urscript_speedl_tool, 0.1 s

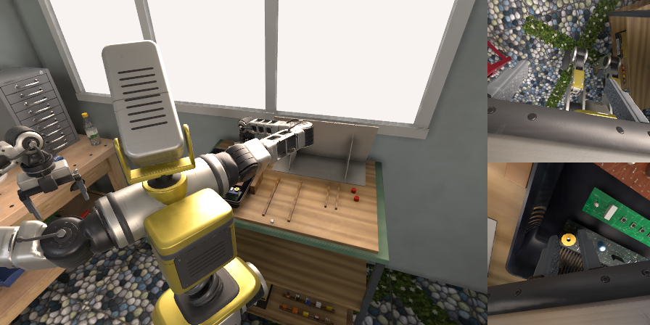R -16 714 1047, 0 100 0, -94 0 -34, 27. L -540 490 556, 0 100 0, 80 0 61, 110. Base. Camera 768, -3 56 83, 100 5 0

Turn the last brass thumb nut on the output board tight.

speedl(in_tool([0.000, 0.000, 0.000, 0.00, 0.00, -0.18]), a=5) # right
rq_move(225) # right
speedl(in_tool([0.000, 0.000, 0.000, 0.00, 0.00, 0.00]), a=5) # left
rq_move(0) # left
set_base([0.000, 0.000, 0.00])
